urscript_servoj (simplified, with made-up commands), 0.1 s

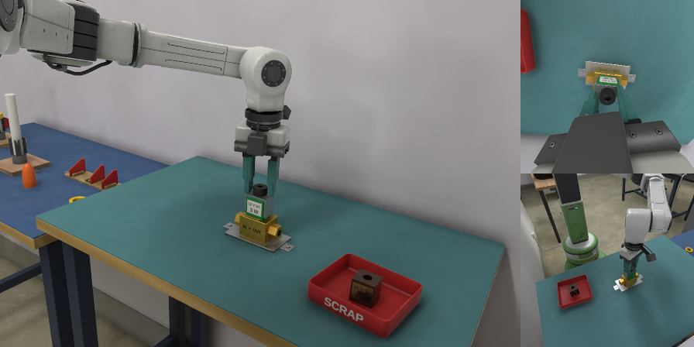R joints -49 81 98 80 -82 -81 128, 859 55 111, 0 0 -100, -34 94 0, 36. Torso joints 515. Camera 183 -419 460, 76 54 -36, 59 -81 5
servoj([-0.8526, 1.4100, 1.7035, 1.3892, -1.4375, -1.4118, 2.2376])
rq_move(158)
set_torso([0.515])

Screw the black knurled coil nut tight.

servoj([-0.8549, 1.4010, 1.6883, 1.3911, -1.4254, -1.4244, 1.7765])
set_torso([0.514])
